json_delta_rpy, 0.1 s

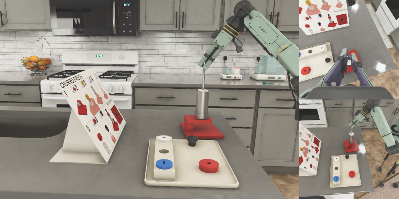R 672 95 296, 58 -5 -82, -10 -100 -1, 8. Base. Camera 643 1209 400, 22 -95 -23, -97 -23 1

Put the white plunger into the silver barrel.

{"arm": {"position": {"x": -0.2, "y": 0.1, "z": -10.5}, "grip": 0.00}}
